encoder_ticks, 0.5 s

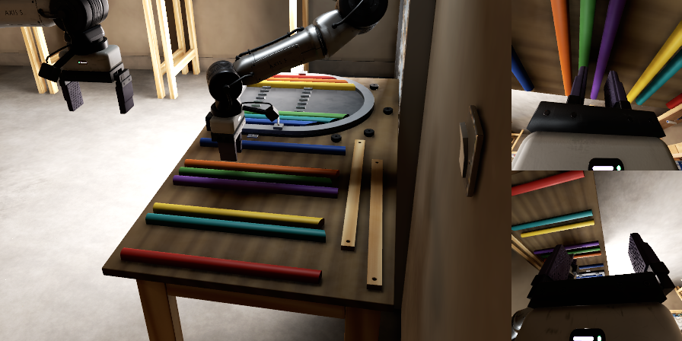R joints 65 7 -85 92 65 -92 84, 443 74 298, 0 0 -100, 0 -100 0, 94. L joints 12 54 -71 119 31 -73 -24, 226 247 92, -3 0 -100, 100 -1 -3, 30. Torso joints 619. Base. Camera 1254 589 669, -83 -23 -50, -24 97 -6
2787,2125,1076,3100,2790,997,3006,94,2188,2662,1244,3405,2399,1221,1779,30,619,0,0,2048

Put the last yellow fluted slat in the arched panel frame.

2787,2125,1076,3101,2790,997,3007,94,2308,2582,1284,3261,2506,1203,1670,30,619,0,0,2048
